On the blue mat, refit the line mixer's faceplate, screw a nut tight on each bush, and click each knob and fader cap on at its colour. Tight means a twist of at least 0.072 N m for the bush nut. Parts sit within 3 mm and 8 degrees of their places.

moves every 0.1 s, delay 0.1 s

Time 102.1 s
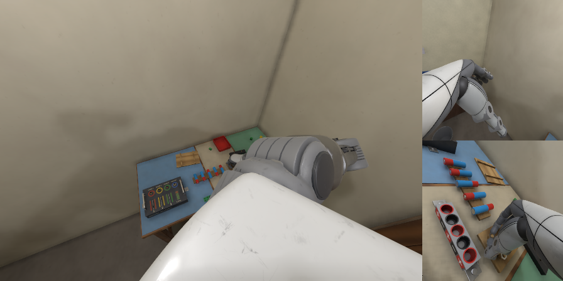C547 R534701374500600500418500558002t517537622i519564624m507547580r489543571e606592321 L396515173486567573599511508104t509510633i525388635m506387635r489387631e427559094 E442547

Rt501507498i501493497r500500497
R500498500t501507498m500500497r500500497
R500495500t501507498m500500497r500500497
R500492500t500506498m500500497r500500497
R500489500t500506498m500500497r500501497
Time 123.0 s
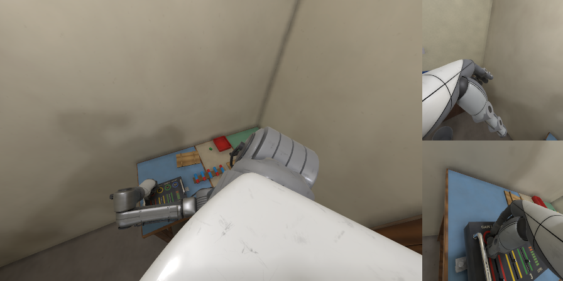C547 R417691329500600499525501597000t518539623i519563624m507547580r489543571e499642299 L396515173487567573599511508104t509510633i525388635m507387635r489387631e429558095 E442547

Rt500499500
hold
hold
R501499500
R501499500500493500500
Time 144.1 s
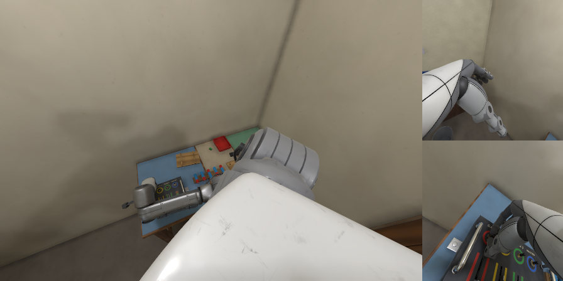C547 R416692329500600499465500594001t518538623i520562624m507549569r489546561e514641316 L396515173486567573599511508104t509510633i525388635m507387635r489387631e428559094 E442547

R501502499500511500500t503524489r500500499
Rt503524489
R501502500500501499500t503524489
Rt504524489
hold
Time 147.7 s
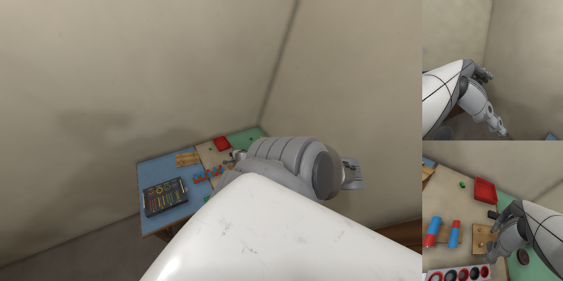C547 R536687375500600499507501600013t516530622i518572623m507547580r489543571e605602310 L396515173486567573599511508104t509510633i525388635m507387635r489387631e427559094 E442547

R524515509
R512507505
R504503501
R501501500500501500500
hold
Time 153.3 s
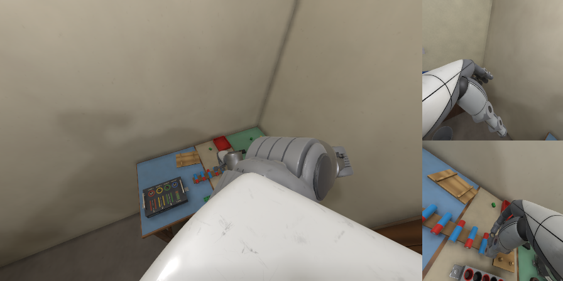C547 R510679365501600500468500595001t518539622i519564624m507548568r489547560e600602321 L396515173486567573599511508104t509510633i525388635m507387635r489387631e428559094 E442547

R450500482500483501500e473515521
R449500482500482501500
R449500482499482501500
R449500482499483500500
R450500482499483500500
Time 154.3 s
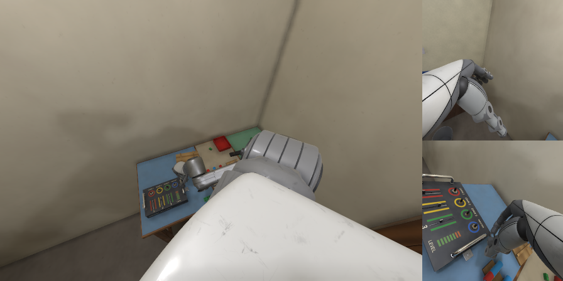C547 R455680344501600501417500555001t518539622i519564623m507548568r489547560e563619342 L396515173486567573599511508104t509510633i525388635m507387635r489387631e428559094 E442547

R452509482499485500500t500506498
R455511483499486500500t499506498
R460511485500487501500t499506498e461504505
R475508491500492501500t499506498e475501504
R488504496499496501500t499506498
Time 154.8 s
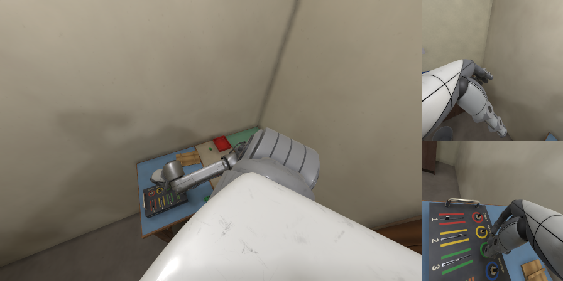C547 R430685334501600500405501530001t518539622i519564623m507548568r489547560e539624346 L396515173487567573599511508104t509510633i525388635m507387635r489387631e428559094 E442547

Rt499506498
Rt499506498
Rt499506498
Rt499506498
Rt499506498
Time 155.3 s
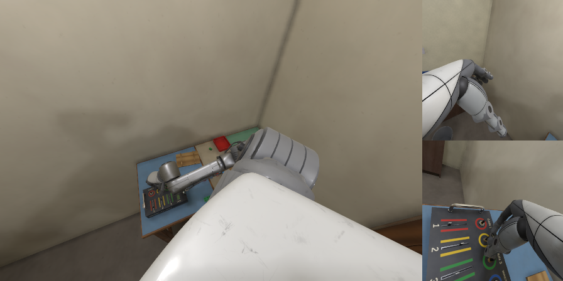C547 R426686333500600500404500527001t518539622i519564623m507548568r489547560e536624347 L396515173486567573599511508104t509510633i525388635m507387635r489387631e428559094 E442547

Rt499506498
R501499500t499506498
Rt499506498
R502499500t499506498
R502499500t499506498
R502499500t499506498
Rt499506498
Rt499506498
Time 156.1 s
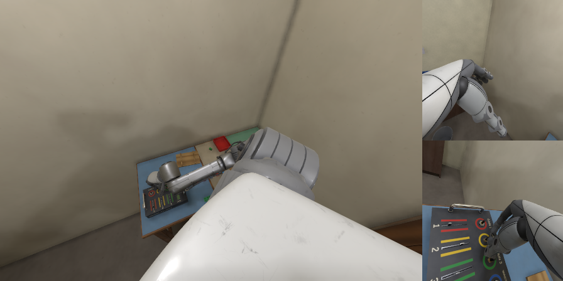C547 R427686333500600500404500527001t518539622i519564623m507548568r489547560e536624347 L396515173487567573599511508104t509510633i525388635m507387635r489387631e428559094 E442547

Rt499506498
R501501501t499506498
R501504501t499506498
R501506501t499506498
R501507500501500501500t499506499
R501508500t499506499
R501509500500500500500t499506498
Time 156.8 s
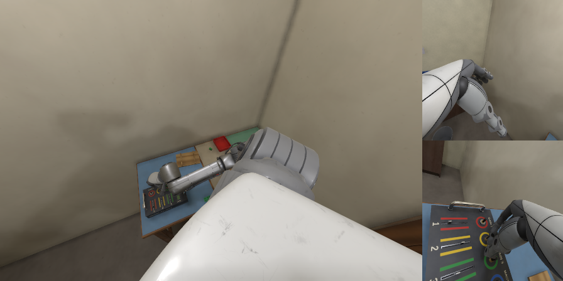C547 R426689333500600500404500527001t518539622i519564623m507548568r489547560e536625346 L396515173487567573599511508104t509510633i525388635m507387635r489387631e428559094 E442547

R501508501t499507497
R501506501t499507497
R501504500t499506498
Rt499506498
Rt499506498
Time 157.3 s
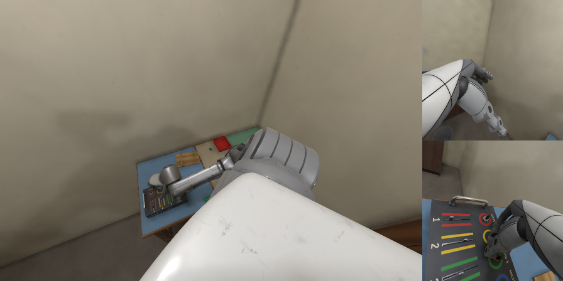C547 R426693334500600500404500527001t518539622i519564623m507548567r489547560e536626344 L396515173487567573599511508104t509510633i525388635m506387635r489387631e428559094 E442547

Rt499507498
Rt499507498
Rt500503499i501497499
Rt500500499i500499500
Rt500499500i500501500
hold
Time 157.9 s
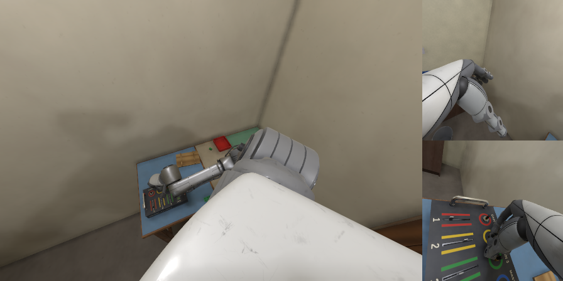C547 R426693334500600500404500527003t517537622i519564623m507548568r489547560e536626344 L396515173487567573599511508104t509510633i525388635m507387635r489387631e428559094 E442547

Rt500499500i500502500
hold
Rt499498500i499503500
hold
R501497501i499503501
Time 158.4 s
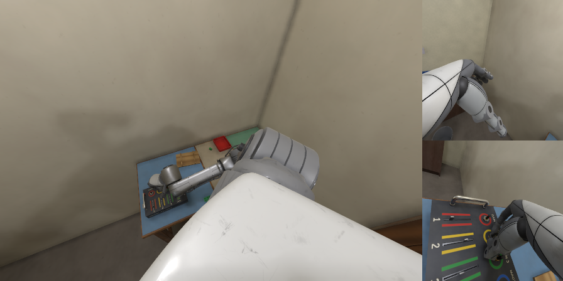C547 R426693333500600500404500527005t517536622i518566622m507548567r489547560e536626344 L396515173487567573599511508104t509510633i525388635m507387635r489387631e428559094 E442547

R500492500t500498501
R500491500t500498500i500500501m500499504r500499503
Rt500499500i500499500m500499506r500499506
R501498500m500500506r500499506
Rm500500507r500499506
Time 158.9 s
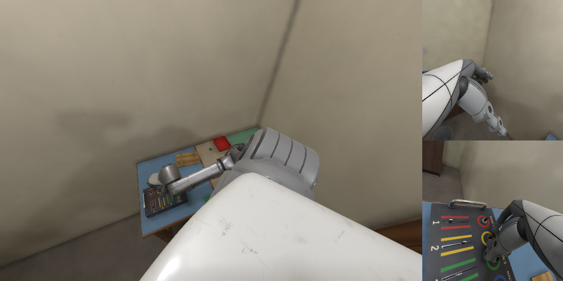C547 R426690333500600500404500527008t517534622i518568624m507547572r489545565e536625345 L396515173487567573599511508104t509510633i525388635m507387635r489387631e428559094 E442547

Rm500500506r500498505
Rt500503500i500497500m500500505r500498504
Rt501505500i501495500r500499502
hold
Rt500503499i500497499
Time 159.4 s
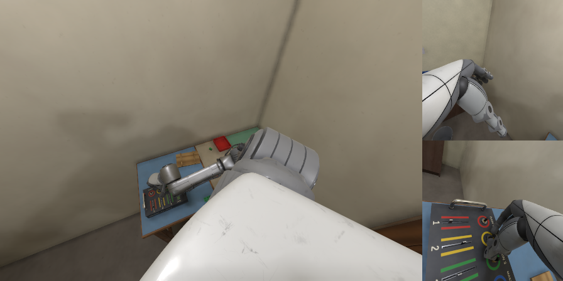C547 R426690333500600500404500527003t517537622i519564624m507547580r489543571e536625345 L396515173487567573599511508104t509510633i525388635m507387635r489387631e428559094 E442547

Rt500501500i500499500
Rt500502499i500498499
Rt501505499i501495499m500500498r500501498
Rt500500501i500500501m500500501r500500501
R501502501t500499501r500500501
R501505501
R501506500500513500500t500499500
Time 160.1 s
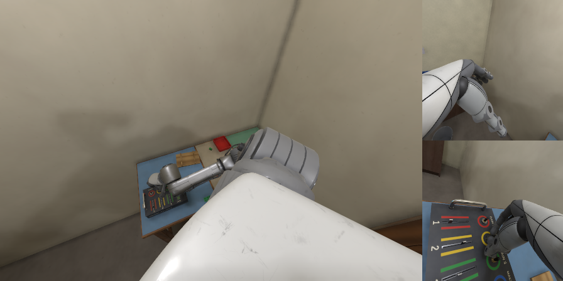C547 R426691333500600500404500527000t518540622i519562624m507547580r489543571e536625345 L396515173487567573599511508104t509510633i525388635m507387635r489387631e428559094 E442547

R501504500500535500500e495532455
R502503499500550500500e485539437
R502503499501555500500
R501503499501556500500t500499502e463527434
R501503498501557499500e454517447
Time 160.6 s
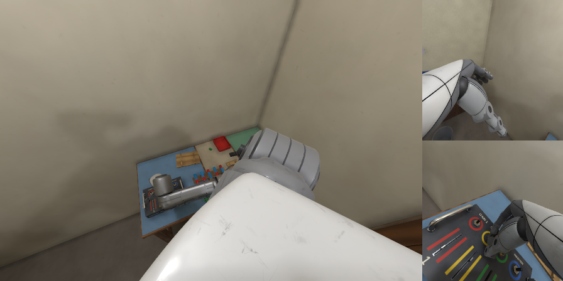C547 R426692334499600499439500579000t518539621i519563624m507547580r489543572e530640322 L396515173486567573599511508104t509510633i525388635m507387635r489387631e428559094 E442547

R501503499501556499500e448507461
R501503500501556499500
R501501500501544499500t500498503e454498471
R501497499500521498500
R501495500500493499500
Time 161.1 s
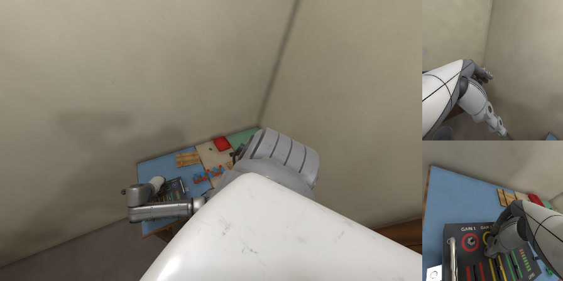C547 R426691334499600500532501595000t518540622i519563624m507547580r489543572e507644300 L396515173486567573599511508104t509510633i525388635m506387635r489387631e428559095 E442547

R502497501501467500500
R503499501501450500500t500500499
R503499501500445500500
R501499501499444500500
R500499501499444501500e541477558
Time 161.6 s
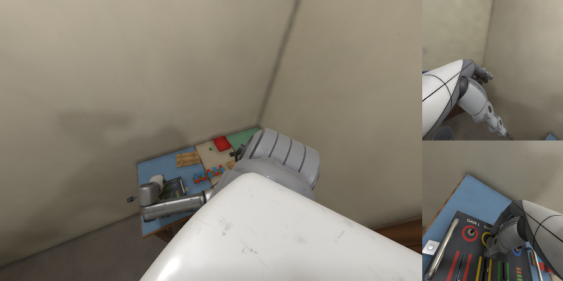C547 R426690334500600501473499596000t518538623i519563624m507547580r489543572e522643312 L397515173487567573599511508104t509510633i525388635m506387635r489387631e428558094 E442547

R500500500499444501500
R501499500499444501500e522459568
R502500501499457501500
R502504502498480501500
R501505500498507501500
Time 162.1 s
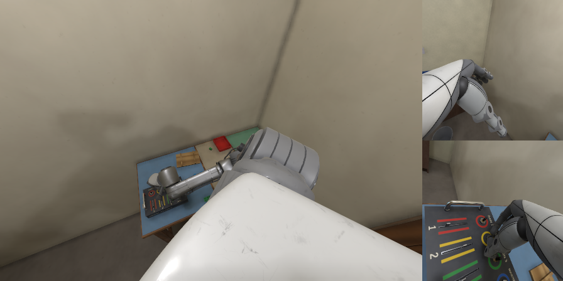C547 R426691333501600502405500532000t518538623i519563624m507547580r489543572e535627343 L396515173487567573599511508104t509510633i525388635m507387635r489387631e428559094 E442547

R501504499499534501500t500501500
R501504499499550500500e486539437
R502503500500556500500t500500501e473534434
R501503500501556500500i500499499
R502503499501557499500t500500502e454519444
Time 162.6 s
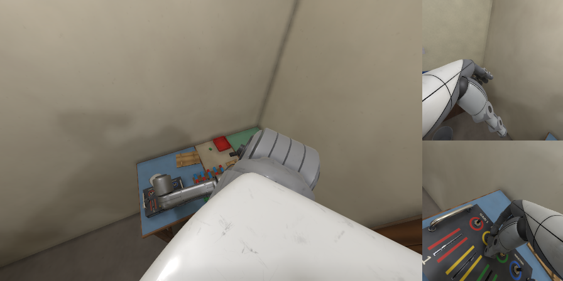C547 R426692334499600499439500579000t518539621i519563624m507547580r489543572e530639323 L396515173486567573599511508104t509510633i525388635m507387635r489387631e428559095 E442547

R502503499501557499500e448509454
R501503500501556499500t500498502
R501501499501543499500t500499501
R501497499500521499500t500499501
R501495501500494499500e504500507
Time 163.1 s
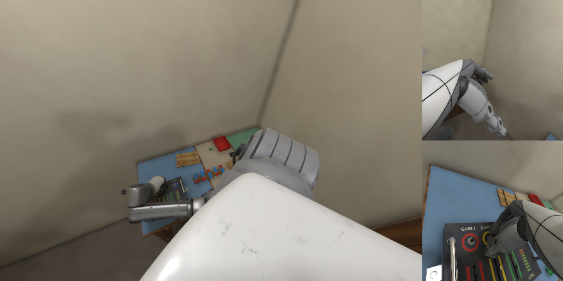C547 R427692334499600500531500595000t518540622i519563624m507547580r489543572e506644298 L396515173486567573599511508104t509510633i525388635m507387635r489387631e428559095 E442547

R501496501501467500500e531502527
R503499501501451500500e548500535
R503499501500445500500
R501499501499444500500
R500500500499444501500t500501500
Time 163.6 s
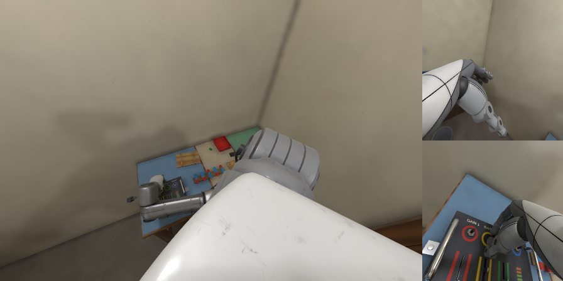C547 R426691334501600501473499596000t518538622i519562623m507547580r489543572e522643311 L397515173487567573599511508104t509510633i525388635m506387635r489387631e428559094 E442547

R500500500499445501500e534470564
R501499500499444501500
R502500501498457501500
R502504502498480501500
R501505500499507501500
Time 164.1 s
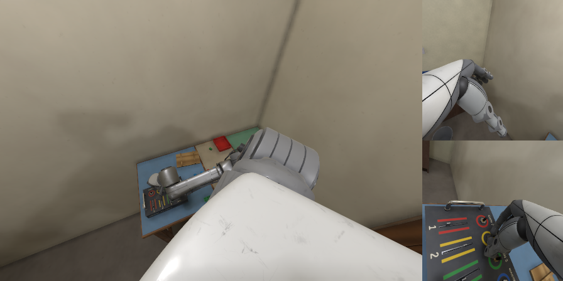C547 R426691333501600501405500532000t518539623i519562623m507547580r489543572e536628342 L396515173487567573599511508104t509510633i525388635m507387635r489387631e428559094 E442547

R501504499499534501500e495529457
R501504499499550500500t500500501
R501503500500555500500
R501503500501556500500e463527434
R502503499501557499500t500499502e454514454
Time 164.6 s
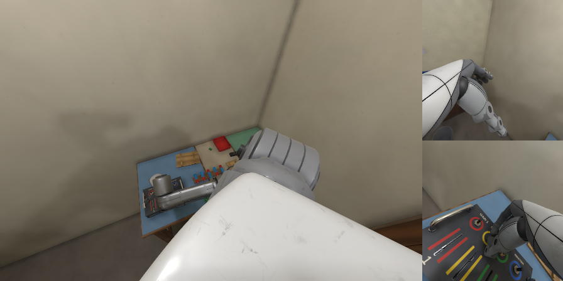C547 R426692334500600499439500579000t518539621i519562623m507547580r489543572e530640321 L396515173486567573599511508104t509510633i525388635m507387635r489387631e428559095 E442547

R502503499500557499500e449505469
R501503500501556499500
R501500500501543499500
R501496499501522499500t500499502e476497487
R501494500t500498502
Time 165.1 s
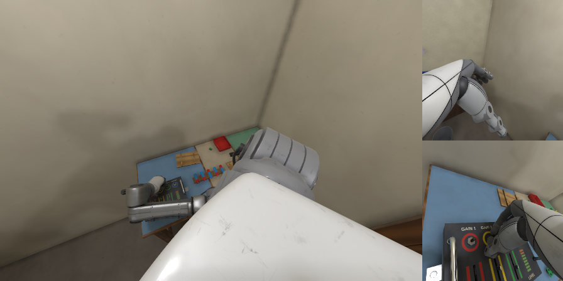C547 R427691333499600500531501595000t518540622i519562623m507547580r489543572e507644300 L396515173486567573599511508104t509510633i525388635m507387635r489387631e428558095 E442547

Rt500499500
Rt500500499
Rt500501499
hold
R501499500
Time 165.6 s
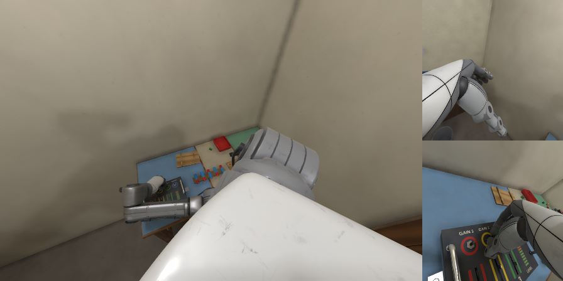C547 R426690333500600500536500593000t518538623i519562623m507547580r489543572e505643300 L396515173486567573599511508104t509510633i525388635m507387635r489387631e428559094 E442547

R501499501500496500500
R502500501500477500500
R502501502500456500500
R502501502499447500500e550495546
R502500501499445500500
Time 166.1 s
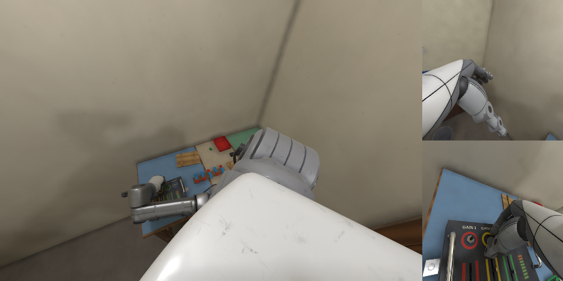C547 R427690334500600501504499600000t518539622i519562623m507547580r489543572e514644307 L397515173487567573599511508104t509510633i525388635m507387635r489387631e429559095 E443547

R501500501499444501500e544478559
R500500500499444501500
R501499500499444501500e526461565
R501499501498448501500
R502502502498468501500
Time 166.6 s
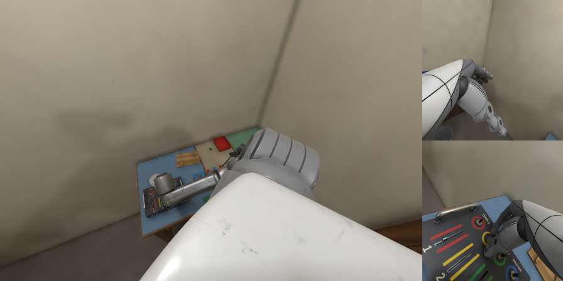C547 R426691333501600502415500553000t518539623i519562623m507547580r489543572e533631338 L396515173487567573599511508104t509510633i525388635m506387635r489387631e428559094 E442547

R502505501498492501500
R501504500499521501500
R501503499500544501500e492538447
R502503499500554500500
R501503500500556500500
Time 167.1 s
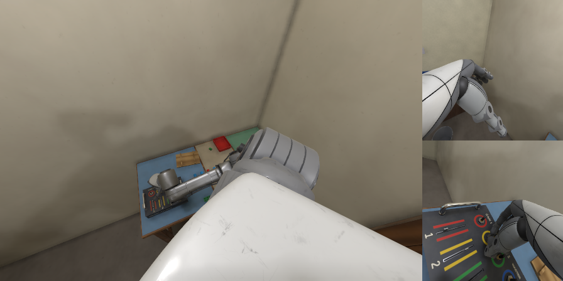C547 R426692334500600500418500557000t518540621i519562624m507547580r489543572e533632336 L396515173486567573599511508104t509510633i525388635m507387635r489387631e428559094 E442547

R501503500500557500500t500499502e460526438
R501503499501557499500
R501503499501556499500
R501502499501552499500t500499502e447501458
R501499499501533498500
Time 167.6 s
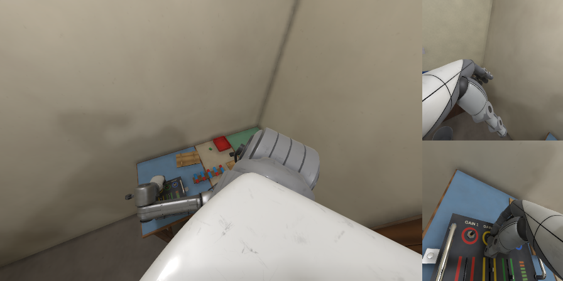C547 R426692334498600499508501600000t518540621i519562623m507547580r489543572e513644304 L396515173486567573599511508104t509510633i525388635m507387635r489387631e428559095 E442547

R501496500501508498500
R501496501501480499500t500498502
R502497502500457500500t500499500e541500534
R503499501500447500500t500500499
R502499501500445501500e549488553
